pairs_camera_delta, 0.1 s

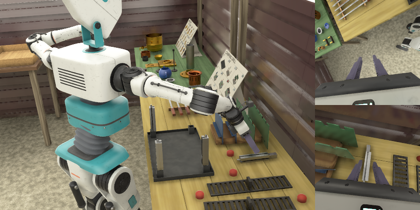R 428 187 1546, 55 73 41, 12 42 -90, 42. L -302 -208 2001, 21 79 58, -14 61 -78, 42. Base. Camera 920, -6 -90 -43

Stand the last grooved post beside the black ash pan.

R: position x=+1 y=+19 z=+9 rotation rx=-0.1 ry=-0.1 rz=+0.1 | L: position x=+0 y=+0 z=+0 | base forward=+0 left=+0 turn_left=+0.0
